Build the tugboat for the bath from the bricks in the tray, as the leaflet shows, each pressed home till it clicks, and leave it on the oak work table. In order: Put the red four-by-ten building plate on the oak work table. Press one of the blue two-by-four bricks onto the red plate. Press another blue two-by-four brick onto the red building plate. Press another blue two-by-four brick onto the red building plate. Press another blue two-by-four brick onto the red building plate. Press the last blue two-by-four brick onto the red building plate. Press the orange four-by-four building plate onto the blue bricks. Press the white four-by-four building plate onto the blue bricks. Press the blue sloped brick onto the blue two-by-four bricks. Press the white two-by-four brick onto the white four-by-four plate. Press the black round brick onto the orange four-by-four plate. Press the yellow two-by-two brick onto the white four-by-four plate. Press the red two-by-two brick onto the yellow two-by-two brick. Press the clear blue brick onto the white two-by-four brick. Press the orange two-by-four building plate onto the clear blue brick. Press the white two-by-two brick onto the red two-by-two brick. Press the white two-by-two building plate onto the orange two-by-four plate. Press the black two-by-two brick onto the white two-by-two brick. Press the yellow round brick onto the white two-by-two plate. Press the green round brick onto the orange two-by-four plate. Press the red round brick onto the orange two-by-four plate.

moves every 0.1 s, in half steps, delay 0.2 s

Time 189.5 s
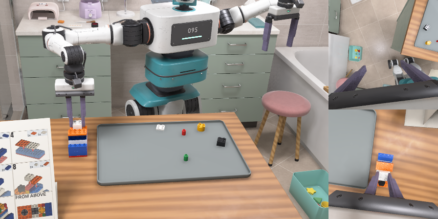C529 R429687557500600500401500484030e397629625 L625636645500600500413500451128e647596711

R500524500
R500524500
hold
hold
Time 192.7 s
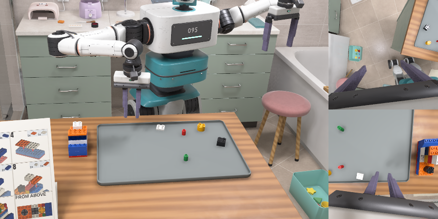C529 R484689581499600500400499505032e410627601 L624636645500600500413500451128e647596711

R586524540502510498500
R572524532500508498500
R555524523500506498500
R533522514
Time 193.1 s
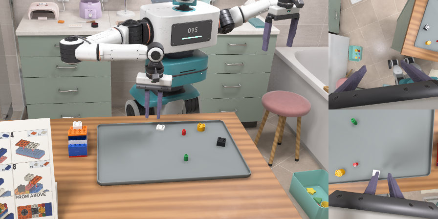C529 R502694589500600500401500512032e425628586 L625636645500600500413500451128e647596711

R514518505
R504510502
R500504500500500500500
hold
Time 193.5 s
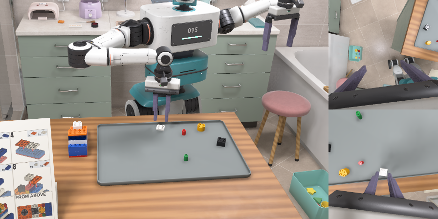C529 R505697590500600500401500513032e430629583 L624636645500600500413500451128e647596711

hold
hold
R500516500
R500534500
R500534500
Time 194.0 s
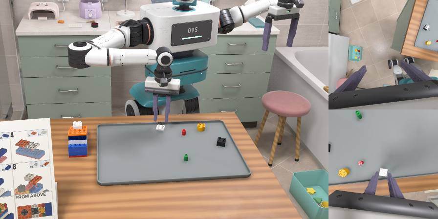C529 R505699590500600500401500513032e430630583 L625636645500600500413500451128e647596711

R500524500
R500512500
R500504500
hold
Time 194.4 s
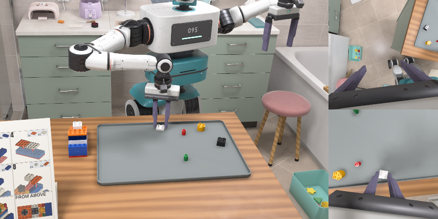C529 R505704590500600500401500513032e430632583 L625636645500600500413500451128e647596711

R500500500500500500468
hold
hold
hold
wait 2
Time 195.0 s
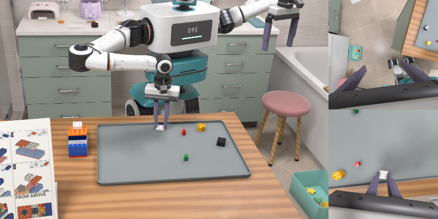C529 R505704590500600500401500513025e430632583 L625636645500600500413500451128e647596711

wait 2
R500472500
R496446498e494474502
R479440489500498500500
R461446478500494500500
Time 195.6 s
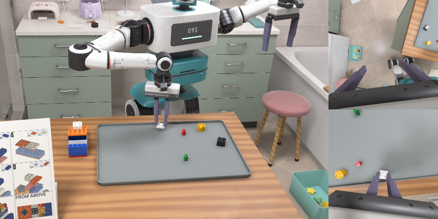C529 R504697590500600500401500512024e430629584 L625636645500600500413500451128e647596711

R440460465500492500500
R424472458500492502500
R418476454500492502500
R418478454500490502500
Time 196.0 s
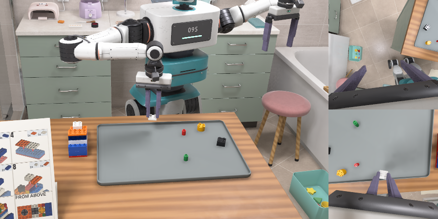C529 R490688582500600500400500506024e417627593 L624636645500600500413500451128e647596712

R418478454500490500500
R418478456500492500500
R418478456500492502500
R418478454498490502500
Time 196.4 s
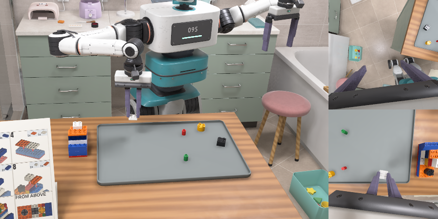C529 R474684573501600500400501500024e406627606 L624636645500600500413500451128e647596712

R418478454498490502500
R418480454500492502500e485506525
R418482454500492502500e489508519
R418486454498490502500e491504514
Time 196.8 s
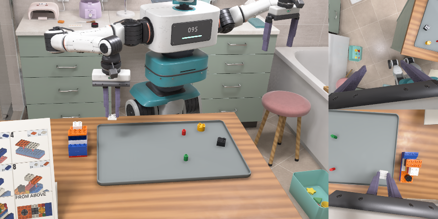C529 R453678561501600501400501493024e402627613 L625636645500600500413500451128e647596712

R422492456498490500500e493500510
R426498458500492500500e496500506
R438504465500494502500e498500502
R453510474498496502500e498502500
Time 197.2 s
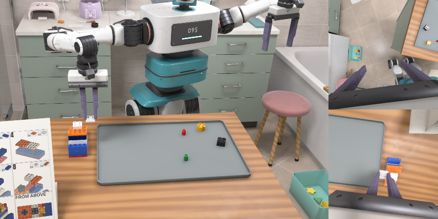C529 R435677552501600501401501486024e401628616 L624636645500600500413500451128e647596711

R473516485498498502500
R490516493
R498510496
hold
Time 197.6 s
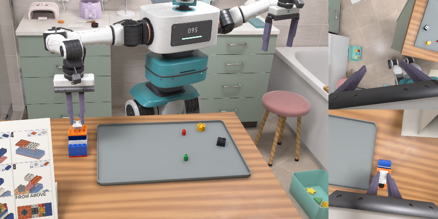C529 R430680549500600500401500485024e401628616 L624636645500600500413500451128e647596711

hold
hold
R500500500
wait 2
R500504500
R500510500
R500514500
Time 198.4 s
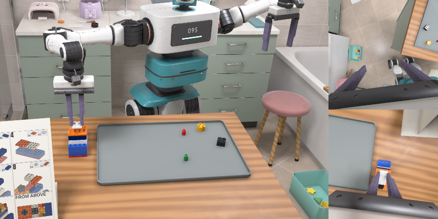C529 R430681549500600500401500485024e401628616 L625636645500600500413500451128e647596711

R500514502
R500512502
R500510502
R498508502
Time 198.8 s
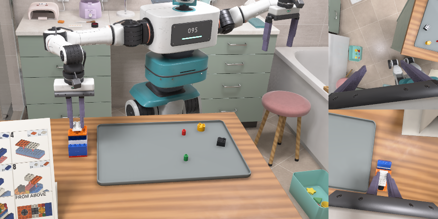C529 R430683549500600500401500485024e400628617 L624636645500600500413500451128e647596711

R498506502
R500506500
R500508500
R500512500
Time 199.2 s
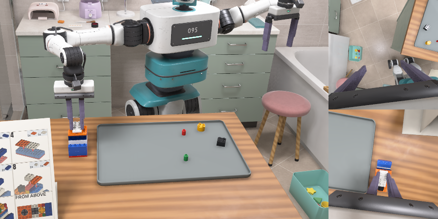C529 R430685549500600500401500485024e400628617 L624636645500600500413500451128e647596711

R500518500
R500524500
R500524500
hold
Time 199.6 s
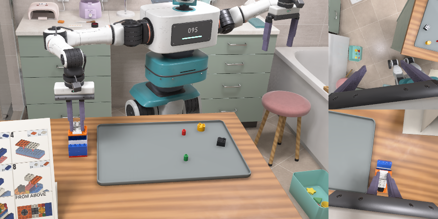C529 R430686549500600499401500485024e400628618 L625636645500600500413500451128e647596711

hold
R500514500
R500504500
R500502500
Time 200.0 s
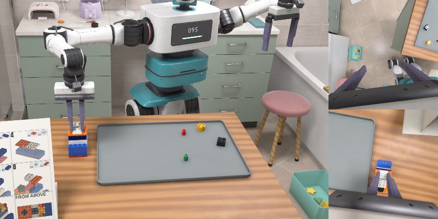C529 R430686549500600499401500485024e400628618 L625636645500600500413500451128e647596711

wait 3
R500500500
R500498500500500500510
R500498500500500500509
hold
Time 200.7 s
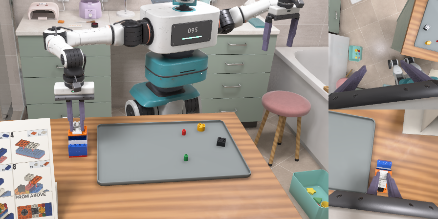C529 R430686549500600500401500485024e400628618 L624636645500600500413500451128e647596711

hold
hold
hold
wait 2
R500488500
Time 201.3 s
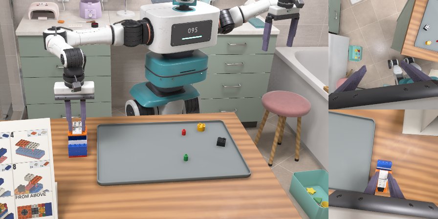C529 R430686549500600500401500485033e400628618 L624636645500600500413500451128e647596711

R506474502
R530466504500502500500
R558468507500506500510
R585486510502508500500
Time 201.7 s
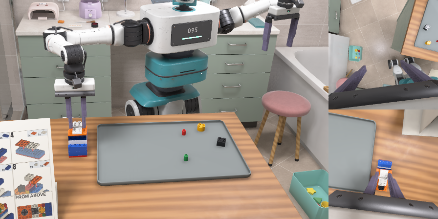C529 R435680550500600499401500486033e400628616 L624636645500600500413500451128e647596711

R601504513502508500500
R605514513500510500500
R605514513500510498500
R605512513500508498500e538494450
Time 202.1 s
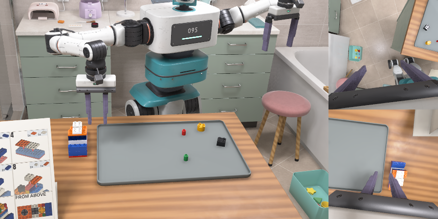C529 R457681553500600500400500493043e405627608 L625636645500600500413500451128e647596711

R605512513500508500500e543490446 Le500496502
R605514513500510500500
R605512513500510498500
R605512513500508498500
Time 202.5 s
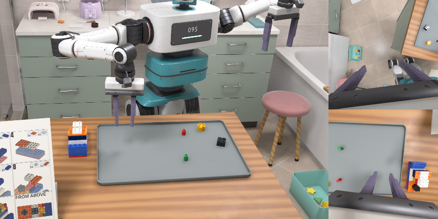C529 R477683555499600500400499499043e415626595 L625636645500600500413500451128e647596712

R605512513500508498500
R605514513500510498500e574496450
R605514513500510500500e582494452
R605510511500508500500e584494458
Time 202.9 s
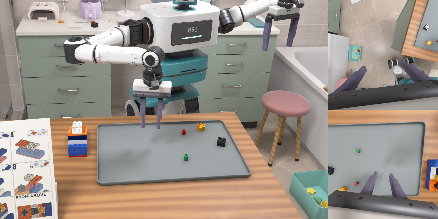C529 R504687559500600500400500507043e431626583 L624636645500600500413500451128e647596712

R605512513500508498500e588500463
R605512513500508498500
R605512513500508498500
R605512513500510498500
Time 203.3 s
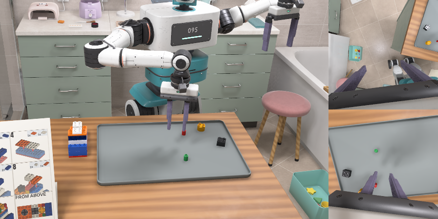C529 R528689561499600500401499514043e451626574 L624636645500600500413500451128e647596712

R603514513500510498500
R601514511498508498500
R597512511498508500500
R583514510500506500500
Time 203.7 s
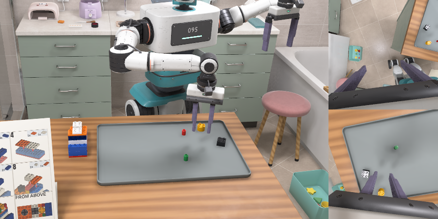C529 R548692564500600500402500520043e473627572 L625636645500600500413500451128e647596712

R564518507500504498500
R536520504
R516518503498502498500
R506510500
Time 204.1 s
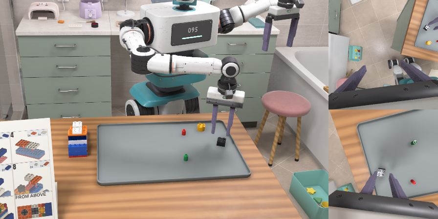C529 R562696566499600501403499523043e488629574 L625636645500600500413500451128e647596712

hold
hold
hold
R500500500
hold
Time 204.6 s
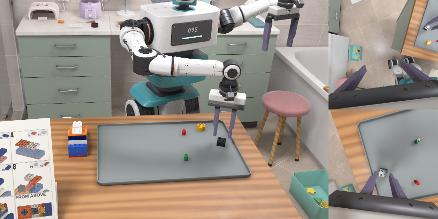C529 R563697566500600500403500524043e488629574 L625636645500600500413500451128e647596712

hold
R500518500
R500534500
R500536500
R500526500
R498514500
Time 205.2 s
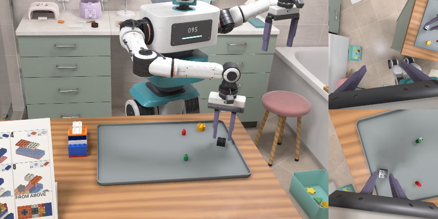C529 R563702566500600500403500524043e488632574 L625636645500600500413500451128e647596712

hold
hold
R502498500500500500460
R502498500500500500460
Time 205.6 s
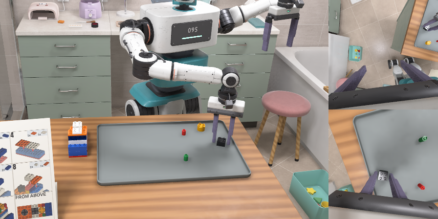C529 R563704566500600500403500524043e488633574 L624636645500600500413500451128e647596712

R500500500500500500460
R500500500500500500467
hold
R500500500
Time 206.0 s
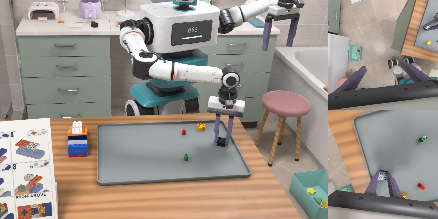C529 R563704565500600500403500524030e488633574 L625636645500600500413500451128e647596712

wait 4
R500472500
R496446500
R474440497500498500500
R450450497502494500500
R426464496502492500500
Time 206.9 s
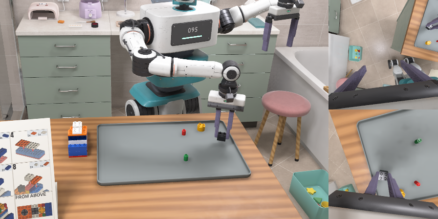C529 R561695565500600499403500523030e485629573 L625636645500600500413500451128e647596712

R408480495500492502500
R402486495500492502500e408490499
R402486495502492502500e404486507
R402488493502492502500e407490513
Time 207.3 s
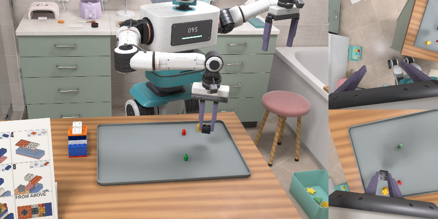C529 R539688564501600499401501517030e466626572 L624636645500600500413500451128e647595712

R402488493502492502500e409500519
R402484493500492500500
R400488495500492502500
R402488495500492502500
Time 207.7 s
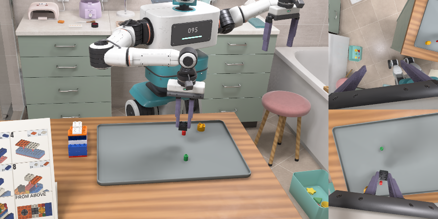C529 R519686563501600500401501511030e445625576 L625636645500600500413500451128e647596712

R404488495502492502500
R402488495502492502500
R402486493500492500500
R402486493500492500500
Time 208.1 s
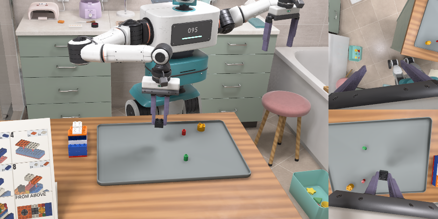C529 R497683562500600500400500505030e426625586 L625636645500600500413500451128e647596712

R402488495500490502500
R404488495500490502500
R402486493500492502500
R402486493500492502500
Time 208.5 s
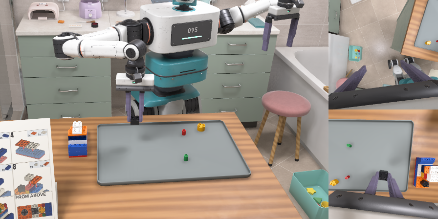C529 R475680560501600500400501497030e412626599 L625636645500600500413500451128e647596712

R402488493500492502500
R402490495500492500500
R402490495500492500500
R406492495500492502500
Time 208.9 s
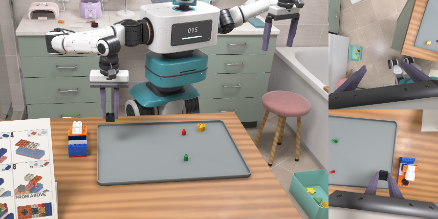C529 R453678559501600500400501491030e403627612 L625636645500600500413500451128e647596712

R412496494500492502500e484510535 Le500500498
R426504494500494502500
R444510497500496502500
R466514498
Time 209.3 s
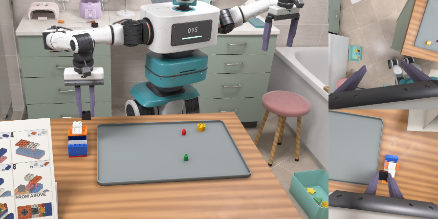C529 R434677558501600500401501486030e398629621 L624636645500600500413500451128e647596711

R486516499
R496512500
R500504500
hold
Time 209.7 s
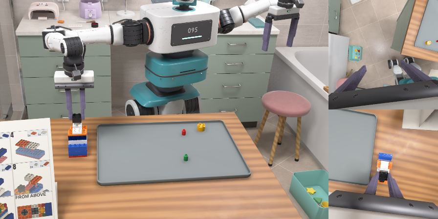C529 R429680558500600500401500485030e398629624 L624636645500600500413500451128e647596711

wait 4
R500504498
R500506498
R500508500
R500506502500498500500
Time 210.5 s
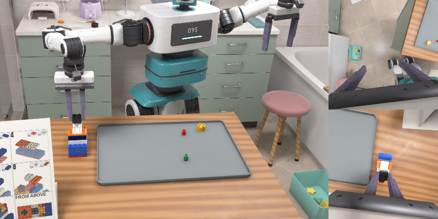C529 R429681557500600500401500485030e398629623 L625636645500600500413500451128e647596711

R500506500
R500508500
R500514500
R500518500
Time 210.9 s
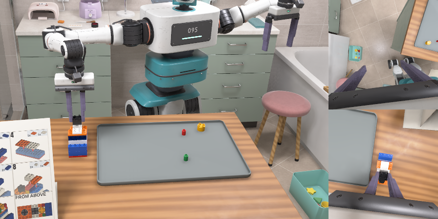C529 R429682557500600500401500484030e397629624 L625636645500600500413500451128e647596711

R500524500
R500524500
R500526500
R500524500
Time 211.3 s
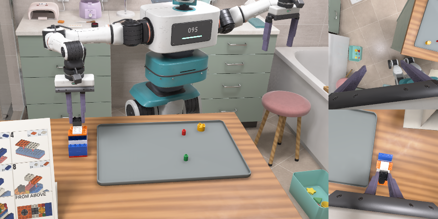C529 R429683557500600499401500484030e397629624 L625636646500600500413500451128e647596711

R500514500
R500504500
R500502500
hold
